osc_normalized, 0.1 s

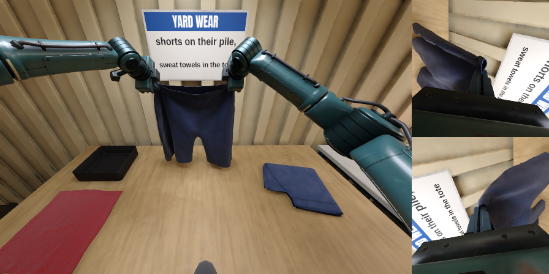R 715 -97 1302, 84 5 -53, -54 1 -84, 3. L 712 202 1298, 84 -5 -55, 55 -1 84, 3. Base. Head 0 32. Camera 119 0 1421, 85 0 -53, 0 -100 0

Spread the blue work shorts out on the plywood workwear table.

[0.099, -0.001, -0.071, 0.004, -0.049, 0.001, 0.99, 0.100, -0.001, -0.068, 0.005, -0.052, 0.000, 1.00, 0.000, 0.000, 0.000, 0.000, 0.000]
